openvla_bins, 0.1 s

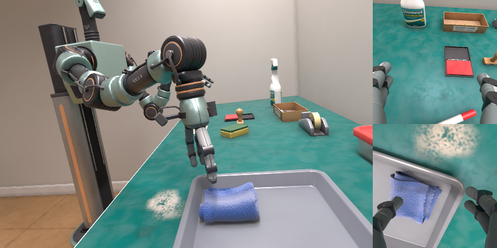R 38 89 514, 18 97 13, -18 -10 98, 96, tips 0 -59 146, 12 54 147, -12 54 147. L 124 -216 1311, 81 58 1, -16 25 -96, 126, tips 0 75 145, 12 -74 147, -12 -74 147. Camera 282, -13 -97 -22

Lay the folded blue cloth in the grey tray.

129 128 125 127 135 128 161 128 130 128 128 125 126 128 125 126 128 128 128 128 128 128 255 128 128 128 128 128 128 128 128 128
